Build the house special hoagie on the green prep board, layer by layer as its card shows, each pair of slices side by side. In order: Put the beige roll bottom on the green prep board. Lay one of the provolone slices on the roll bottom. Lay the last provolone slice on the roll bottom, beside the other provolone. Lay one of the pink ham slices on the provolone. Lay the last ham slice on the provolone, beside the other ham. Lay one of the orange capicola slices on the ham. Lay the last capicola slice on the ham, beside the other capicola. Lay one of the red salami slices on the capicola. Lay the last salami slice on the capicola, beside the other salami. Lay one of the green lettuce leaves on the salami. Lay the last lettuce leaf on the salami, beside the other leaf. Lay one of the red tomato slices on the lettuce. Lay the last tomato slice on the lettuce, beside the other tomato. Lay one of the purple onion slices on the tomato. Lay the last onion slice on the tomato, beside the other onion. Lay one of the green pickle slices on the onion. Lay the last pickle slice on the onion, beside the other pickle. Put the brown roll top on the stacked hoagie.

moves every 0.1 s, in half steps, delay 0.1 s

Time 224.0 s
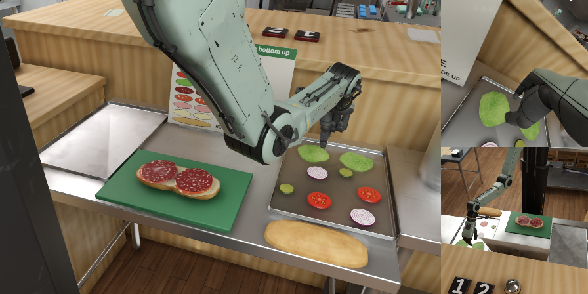C533 R586635474500600499546501589021t519528649i520584650m508552589r487548580e520576381

hold
hold
R500512500
R498526501
R498540501
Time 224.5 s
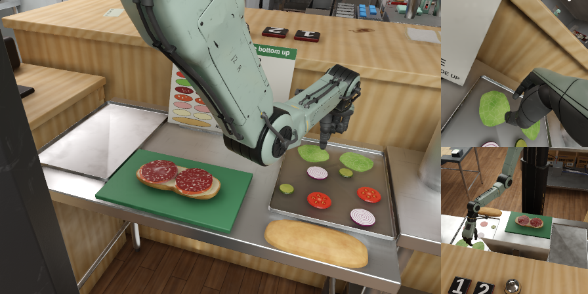C533 R586637474500600500547500588021t519528649i520584650m508552589r487548580e520576380

R498548501
R500544500
R500532500
R500514500
R499510498
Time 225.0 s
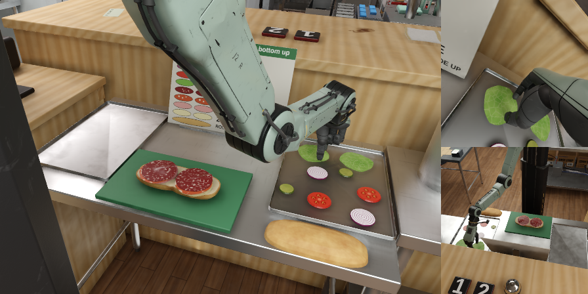C533 R586646474500600500547500588022t519527649i520584650m508552589r487548580e521575382

hold
hold
Rt500503500i500499500
Rt500506500i500496500
hold
Rt500502499i500496500
